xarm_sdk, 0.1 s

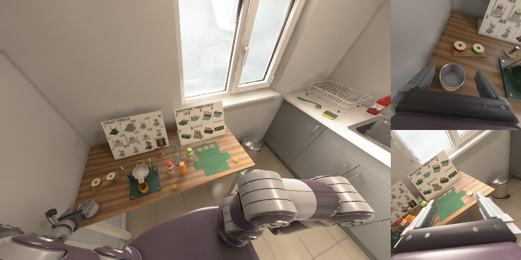R 209 -404 216, 92 -25 -29, -33 -90 -29, 94. L 402 468 105, 81 4 -59, 6 -100 1, 94. Base. Camera 17 -26 870, 67 -24 -71, -34 -94 0
right.set_servo_cartesian([209.3, -403.6, 216.4, -134.8, -65.6, -62.7])
right.set_gripper_position(850)
left.set_servo_cartesian([402.4, 468.1, 105.3, 179.0, -53.9, 4.0])
left.set_gripper_position(849)
base.move(0.0, 0.0, 0.0)

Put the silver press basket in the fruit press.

right.set_servo_cartesian([209.2, -403.9, 216.2, -134.8, -65.6, -62.8])
left.set_servo_cartesian([401.9, 467.9, 98.8, 179.4, -53.8, 4.1])
base.move(-0.1, 0.0, 0.0)
